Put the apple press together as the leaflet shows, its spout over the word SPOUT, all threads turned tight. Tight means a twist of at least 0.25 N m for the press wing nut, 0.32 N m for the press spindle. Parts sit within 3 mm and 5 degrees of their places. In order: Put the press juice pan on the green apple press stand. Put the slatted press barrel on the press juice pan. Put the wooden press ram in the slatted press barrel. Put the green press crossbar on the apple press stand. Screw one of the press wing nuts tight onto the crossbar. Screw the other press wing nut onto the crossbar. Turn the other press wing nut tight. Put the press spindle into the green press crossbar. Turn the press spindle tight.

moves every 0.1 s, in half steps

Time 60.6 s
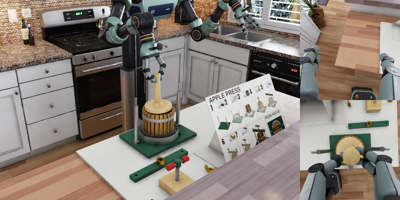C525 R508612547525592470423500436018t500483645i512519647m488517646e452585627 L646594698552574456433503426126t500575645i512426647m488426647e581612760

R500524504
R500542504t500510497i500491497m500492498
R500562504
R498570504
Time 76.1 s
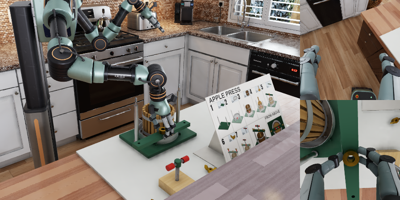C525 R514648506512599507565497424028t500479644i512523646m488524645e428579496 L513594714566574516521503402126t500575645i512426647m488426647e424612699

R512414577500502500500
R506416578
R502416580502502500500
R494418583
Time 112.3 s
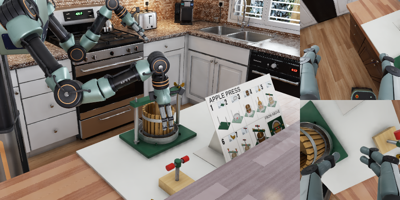C525 R515640500513599503517501401044t500469646i512530647m488530646e433605491 L490594663566574516521503402126t500575645i512426647m488426647e402612647

R459544409498524502500
R461542407498526502500
R463542404498528502500
R467540404498526500500
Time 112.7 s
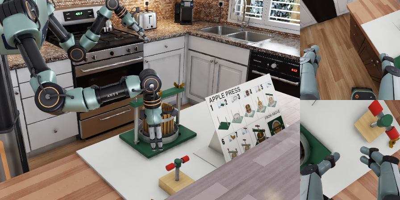C525 R508650480511599500498500400044t500469646i512530647m488530646e423603474 L490594663566574516521503402126t500575645i512426647m488426647e402612647

R469540404498526498500
R475540402498528498500
R481540401498530498500
R491538400500534498500
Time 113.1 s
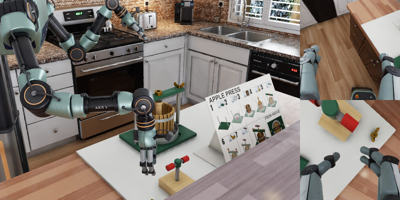C525 R504659458512599496476499403044t500469646i512530647m488530646e417598463 L490594663566574517521503402126t500575645i512426647m488426647e402612647

R499532404500536496500
R510528413500536498500
R516522423500536498500
R513512457500524498500
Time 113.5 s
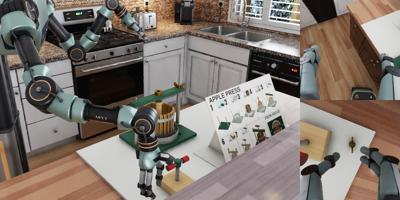C525 R506665440512599494452500412044t500469646i512530647m488530646e422595463 L490594663566574517521503402126t500575645i512426647m488426647e402612647

R503502486
R498496500498500500500
hold
R496496502
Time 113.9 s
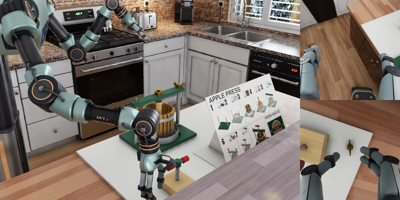C525 R507665439511599494450500413044t500469646i512530647m488530646e424594464 L490594663566574517521503402126t500575645i512426647m488426647e402612647

hold
hold
R498498504
R500496506
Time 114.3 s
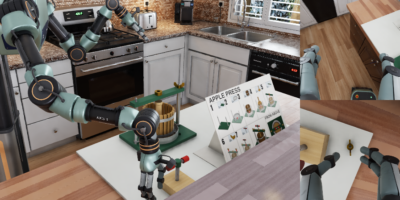C525 R507666440511599493451500413044t500469646i512530647m488530646e424594464 L490594663565574517521503402126t500575645i512426647m488426647e402612647

hold
hold
hold
R498516500t500505500i500495500m500495500
R500536500
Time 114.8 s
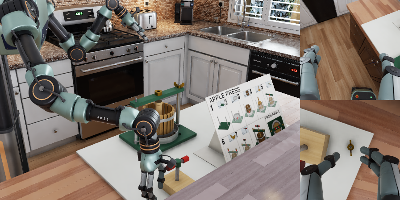C525 R507667440512599493451500413042t500470646i512529647m488529646e425595465 L490594663566574517521503402126t500575645i512426647m488426647e402612647

R502540500500500498500t500505500i500495500
R504536498t500504499
R502532500t500509498i500494499m500494499
R500526500t500501500i500499500m500499500
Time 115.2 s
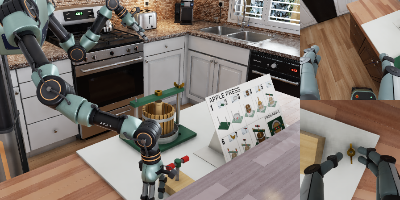C525 R508676439512599494451500413030t500477645i512523646m488524646e429595469 L490594663566574517521503402126t500575645i512426647m488426647e402612647

R498516500t500498500
Rt500496501
hold
hold
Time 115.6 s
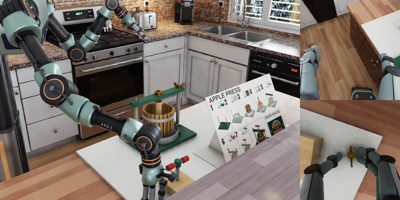C525 R509678439512599493451500413031t500475645i512523646m488523646e430595471 L490594664566574517521503402126t500575645i512426647m488426647e402612647

Rt500504500i500496500m500498501
Rt500505500m500497501
Rt500505500i500495500m500496501
Rt500505500i500495500m500496500
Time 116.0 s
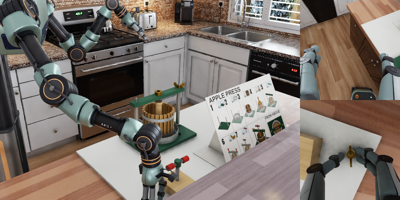C525 R508678439512599493451500413024t500480645i512520646m488521647e430595471 L490594663566574517521503402126t500575645i512426647m488426647e402612647

Rt500505500i500495500m500495500
Rt500505500i500495500m500495500
Rt500505500i500495500m500495500
Rt500499500i500499500m500494500
